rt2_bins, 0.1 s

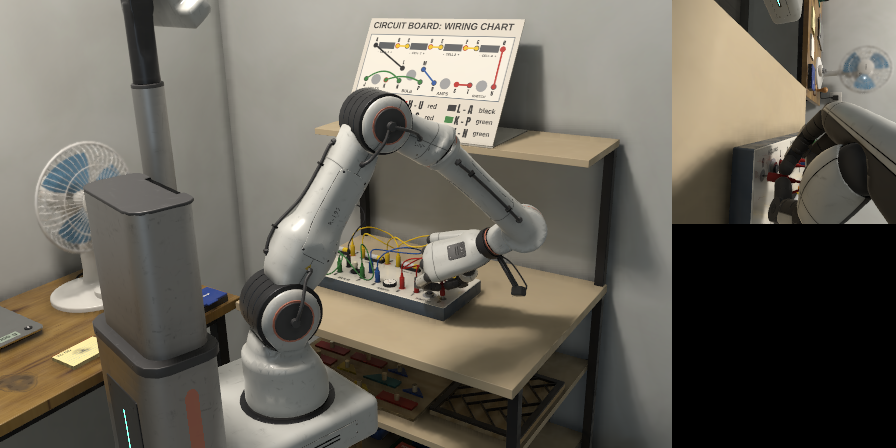R 556 104 812, 42 58 -70, -81 59 0, 0, tips 24 52 155, 26 78 157, 10 64 89, -14 61 80, -31 59 72. Camera -537 -967 1519, 56 75 -34, 79 -61 -5

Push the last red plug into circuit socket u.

0 128 127 127 128 128 128 255 129 134 126 129 123 125 128 128 128 128 128 128 128 128 128
